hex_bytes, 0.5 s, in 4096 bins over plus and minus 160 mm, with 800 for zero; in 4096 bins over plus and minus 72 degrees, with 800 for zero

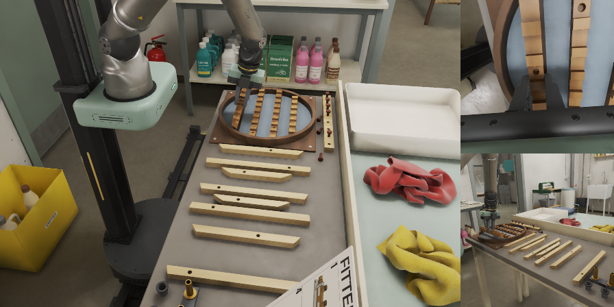R 22 641 1086, -17 98 3, 97 18 -17, 19. Base. Camera 703, -1 62 78, 100 2 0

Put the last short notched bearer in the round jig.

80282A8D5800800800FF4800800800
